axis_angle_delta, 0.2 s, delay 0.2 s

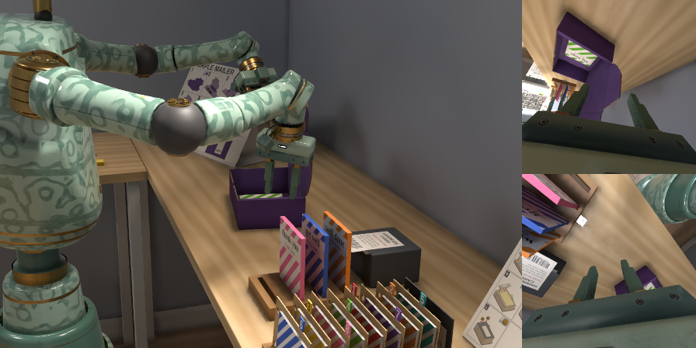R 515 -260 165, -4 14 -99, -85 51 11, 42. L 615 238 215, 23 -64 -73, 94 33 1, 70. Base. Camera 161 -1582 647, 22 92 -31, 97 -23 1

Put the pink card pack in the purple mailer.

right position: -1.5 -10.8 1.0; rotation: -0.19 -0.15 0.97 24.1; gripper: 3.2
left position: 0.0 0.0 0.0
base: 0.0 0.0 0.0
